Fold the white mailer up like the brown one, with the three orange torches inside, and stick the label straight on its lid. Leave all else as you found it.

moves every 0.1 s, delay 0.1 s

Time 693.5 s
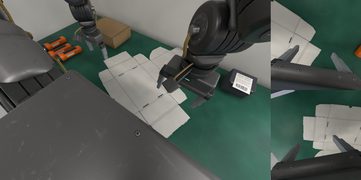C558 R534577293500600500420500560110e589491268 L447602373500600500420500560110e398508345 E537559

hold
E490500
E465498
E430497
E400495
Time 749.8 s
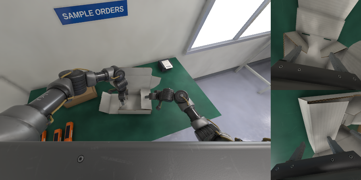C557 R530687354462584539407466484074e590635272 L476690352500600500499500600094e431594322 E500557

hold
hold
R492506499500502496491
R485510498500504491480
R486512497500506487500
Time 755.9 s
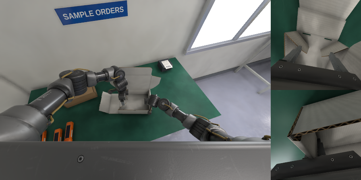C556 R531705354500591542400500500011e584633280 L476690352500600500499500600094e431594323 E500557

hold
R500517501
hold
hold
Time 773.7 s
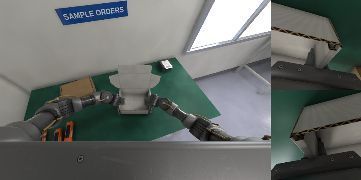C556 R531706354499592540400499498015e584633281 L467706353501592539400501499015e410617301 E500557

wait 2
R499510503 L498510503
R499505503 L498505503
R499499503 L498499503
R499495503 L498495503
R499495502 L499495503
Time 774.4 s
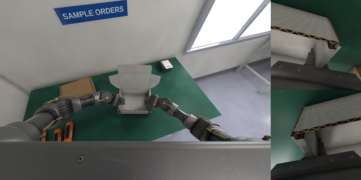C557 R531705352499591540400500498015e585633279 L466705352500592539400501499015e409617299 E500557

R500497501 Le498495503
hold
hold
hold
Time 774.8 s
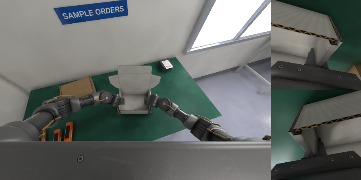C557 R531703352500591542400500499015e586633278 L466704352500591542400500499015e408616299 E500557

hold
L500501499
R500501499 L499501498
L500501498
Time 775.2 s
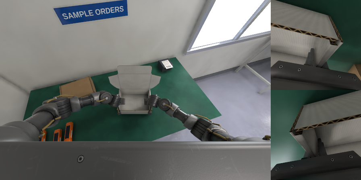C557 R531703352500591542400501499015e586633278 L466704352500591542400500499015e408616299 E500557

hold
hold
L500501500
hold
R500501500500500500515 L500501500500500500515
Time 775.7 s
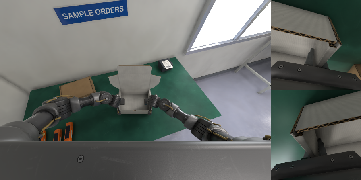C557 R531704352500591542400500499015e586633278 L466704351500591542400500499015e408616299 E500557

hold
hold
hold
hold
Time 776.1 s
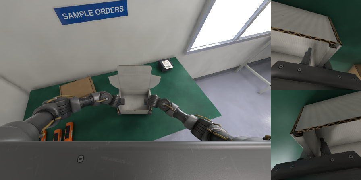C557 R531704352500591542400500499030e586633278 L466704351500591542400500499030e408616299 E500557

hold
R500488499 L499487499
R502466498 L498465498
R505447497501499501504 L492448496500500500505e480491500
R509441497502496502500 L483446493500499500500e479492498
R515447498503491503513 L469458489500496500518e474493492
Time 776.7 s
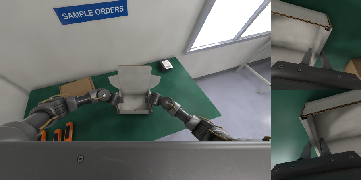C557 R532690351499590543400500498030e587635272 L465691350500591542400501499030e402614298 E500557

R520460500505486503500 L455478483500493500500e466495483
R524471501506482504509 L445494478500492500512e457494475
R524476501507480504500e498505486 L442502474500492501500e454492470
R524478500507480505509e507499496 L444504470500493501506e454489468
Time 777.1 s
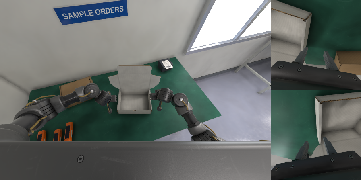C557 R540674351485587547403495478052e584639263 L447682343497591542400501490059e387611290 E500557

R523479500507481505500e524493505 L447504466500493500500
R521480502506481505506e540486510 L451504462499494500500
R519479505506481505500e552479514 L454503459500496500500
R516479508506481505504e555473515 L456504457500497500500
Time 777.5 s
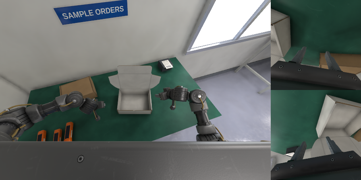C557 R548666352467581549412492453067e598634266 L427684330493591541402500482065e370605275 E500557

R512480510507480505500e548473515 L457505455500497500500
R508479513507480505500e539473518 L458504455
R505479516507481505500e530474521 L459504454500498500500
R504479519507481505500 L458504455500498500500
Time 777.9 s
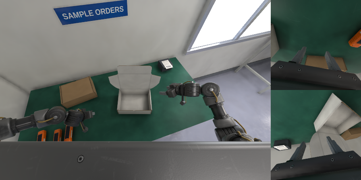C557 R552658356449574545428492431071e613624274 L411685312491591541402500479065e355594259 E500557

R502480521506481505500 L459504455500497500500
R500480522506480505500e511475531 L459504455501497500500
R500479523507481505500e510472534 L459504455501497500500
R501484518506485504500 L458504455
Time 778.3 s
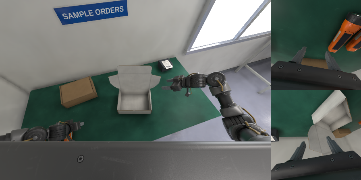C557 R553650364434566536449495414071e618614285 L395687294490591540403500475065e348583245 E500557

R500491510503492503500 L458504455500498500500
R500498502 L466503464500498500500
L482502480
hold
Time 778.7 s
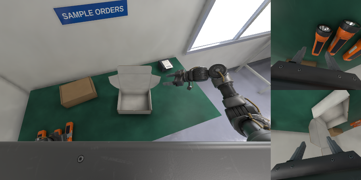C557 R553647368428563531458497409071e618611289 L382688279489591540404500473065e346576240 E500557

hold
hold
hold
L500499500
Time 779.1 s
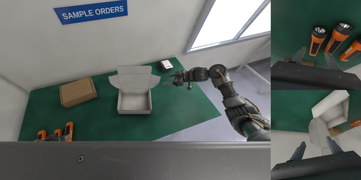C557 R553647368428563531458497409071e618611289 L380688277489591540404500473065e345576239 E500557

L500499500
hold
hold
L498513507
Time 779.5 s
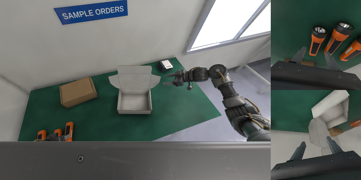C557 R553647368429563531458497409071e618611289 L380688278489591540404500473065e345576239 E500557

L496527513
L495536517
L496533515500500500493
L497527513
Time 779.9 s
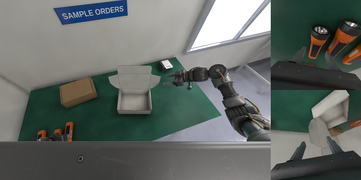C557 R553647368429563531458497409071e618611289 L379696282489591540404500473065e347582241 E500557

L498520509
L499512505
hold
hold
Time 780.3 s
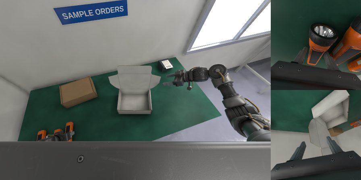C557 R553647368429563531458497409071e618611289 L378705286489591540404500473058e351589242 E500557

L500499500500500500472
hold
hold
hold
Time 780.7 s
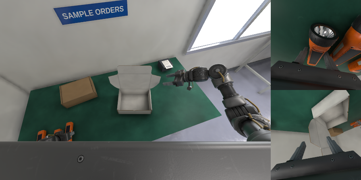C557 R553647368429563531458497409071e618611289 L378705286489591540404500473047e351589242 E500557

hold
hold
L500497500
L502481500500501500500
L506464501
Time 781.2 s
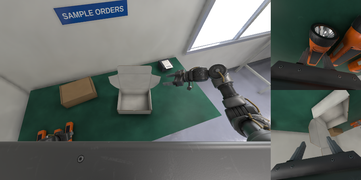C557 R553647368429563531458497409071e618611289 L378704286489591540404500473040e350587242 E500557

L512453505500502500500
L518455512500502500500
L527466524500504500500
L536479536500505500500e504507518
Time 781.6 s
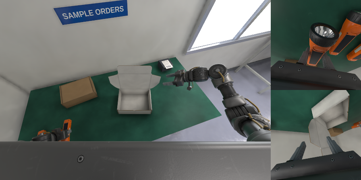C557 R553647368429563531458497409071e618611289 L382689288489591540403500475040e346578242 E500557

L541490543500505500500e510520526
L542493546500505499500
R500500500 L543495546500505499500
L542494545500505500500
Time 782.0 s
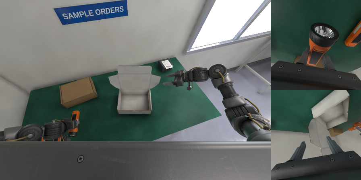C557 R553647368429563531458497409071e618611289 L397684303492591541402500481040e349584251 E500557

L542494544500505500500
L542494544500506500500
L543495544500506500500
L544495543500505500500e535521547
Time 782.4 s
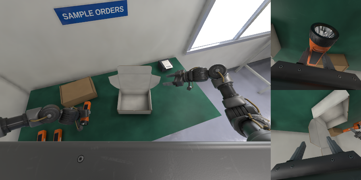C557 R553647368429563531458497409071e618611289 L413682321496591542401501488040e358595265 E500557

L547495539500504500500
L550496534500504500500
L554497527500504500500
L558497521
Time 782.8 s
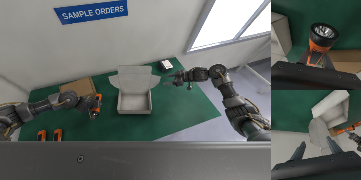C557 R553647368429563531458497409071e618611288 L431680336498591542400501494040e372603282 E500557

L559498514e554517535
L560499510500501501500e556515531
L561499507e559514527
L562499507e560513522
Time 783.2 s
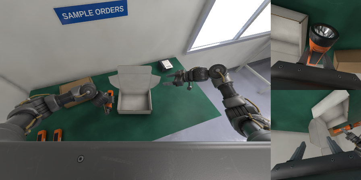C557 R553647368429563531458497409071e618611289 L453679343499591542400501497040e392610296 E500557

L561499506e560510519
L561499507500501500500e559507516
L561499506e558503514
L561499506e557500512
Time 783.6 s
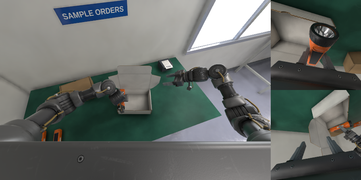C557 R553647368429563531458497409071e618611289 L480679347499591542400500498040e421614305 E500557

L561499506e556496510
L560499507e555493508
L561499507500501500500e556490506
L557499506e552488504
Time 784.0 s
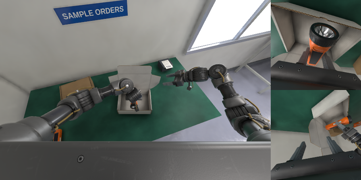C557 R553647368429563531458497409071e618611289 L501679349499591542400500498040e438613308 E500557

L538499504e534491503
L516499501
hold
hold
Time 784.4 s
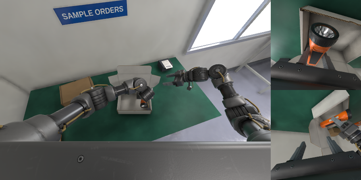C557 R553647368428563531458497409071e617611289 L516679351499591542400500499040e452609310 E500557

hold
hold
L500516500
L500533499
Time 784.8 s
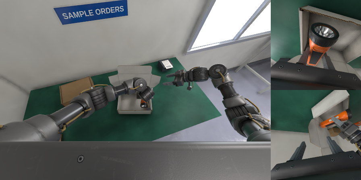C557 R553647368429563531458497409071e618611289 L516679351500591542400500499040e453609310 E500557

L499544498
L499542498
L499537500e509503494
L500531502e511502495
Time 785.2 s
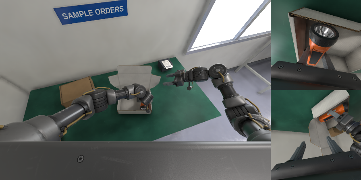C557 R553647368429563531458497409071e618611289 L516695351499591542400500499040e455612307 E500557

L501523503e511501495
L500517502500499499515
L500509502
hold
